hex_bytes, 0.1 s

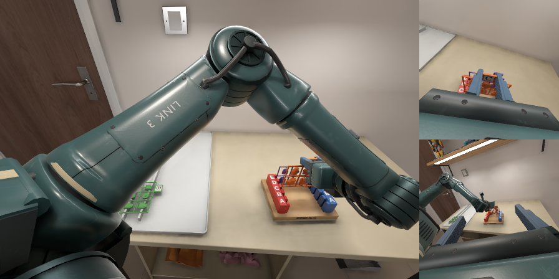R 392 140 -55, -26 7 96, 97 -1 26, 110. L 266 314 350, -2 44 90, 100 0 2, 27. Base. Head 35 35. Camera 482, 0 57 82, 100 0 0

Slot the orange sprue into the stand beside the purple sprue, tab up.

8008008008008008000007C880281D800800800C51800800800800800
